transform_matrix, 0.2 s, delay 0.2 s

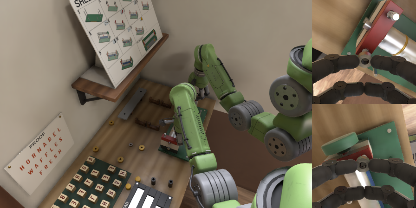R 424 -431 930, 3 0 -100, -97 24 -2, 12, tips 18 -15 131, 18 13 131, -18 6 128, -18 -7 128. L 372 -164 932, -7 -7 -100, 59 -81 2, 12, tips 18 15 131, 18 -13 130, -18 -6 127, -18 7 127. Base. Camera 211 371 1678, 34 -62 -71, -87 -49 2
right matrix: -0.237 -0.971 0.026 0.424 -0.972 0.237 0.001 -0.431 -0.007 -0.025 -1.000 0.930; gripper: 0.012; thumb: 0.018 -0.015 0.131; index: 0.018 0.013 0.131; middle: -0.018 0.006 0.128; ring: -0.018 -0.007 0.128
left matrix: 0.803 0.593 -0.066 0.372 0.589 -0.805 -0.068 -0.164 -0.093 0.015 -0.996 0.932; gripper: 0.012; thumb: 0.018 0.015 0.131; index: 0.018 -0.013 0.130; middle: -0.018 -0.006 0.127; ring: -0.018 0.007 0.127
base: 0.000 0.000 0.000

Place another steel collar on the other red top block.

right matrix: -0.237 -0.971 0.026 0.424 -0.972 0.237 0.001 -0.430 -0.007 -0.025 -1.000 0.919; gripper: 0.000; thumb: 0.018 -0.010 0.128; index: 0.018 0.004 0.126; middle: -0.018 0.004 0.127; ring: -0.018 -0.005 0.127
left matrix: 0.803 0.593 -0.066 0.372 0.589 -0.805 -0.068 -0.164 -0.093 0.016 -0.996 0.920; gripper: 0.000; thumb: 0.018 0.010 0.128; index: 0.018 -0.005 0.126; ring: -0.018 0.006 0.127
